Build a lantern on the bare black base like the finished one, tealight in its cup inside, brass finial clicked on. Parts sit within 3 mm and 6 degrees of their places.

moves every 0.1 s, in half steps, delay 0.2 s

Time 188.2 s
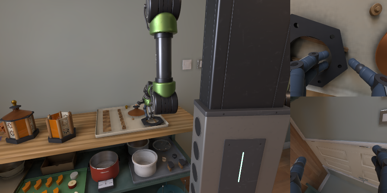C517 R639564517508553584505415553126t500425646i512574647m488574647e627558402 L503620510501600500454501589039t500528645i512472647m488473647e519559409

L499500497t500495500i500505500
Lt500495500i500505500m500505500
Lt500495500i500505500m500506500
Lt500499500i500505500m500501500
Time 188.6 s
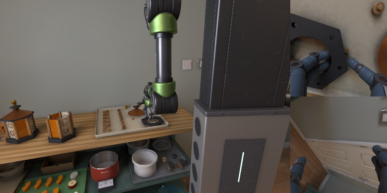C517 R639564517508553584505415553126t500425646i512574647m488574647e627558402 L503620510501600500454500589034t500526646i512475647m488476647e519559409

Lt500499500i500501500m500501500
Lt500489496i500507498m500508497
Lt500479491i500514494m500516494
Lt500473487i500520492m500521492
hold
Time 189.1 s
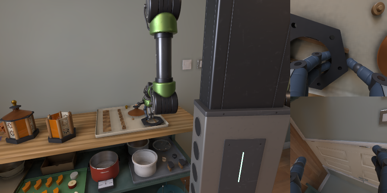C517 R639564517508553584505415553126t500425646i512574647m488574647e627558402 L503620510501600500454500589027t500523645i512478647m488478647e519559409

L501496498t500476490
L501486498m500521492
L501472498
L499458497
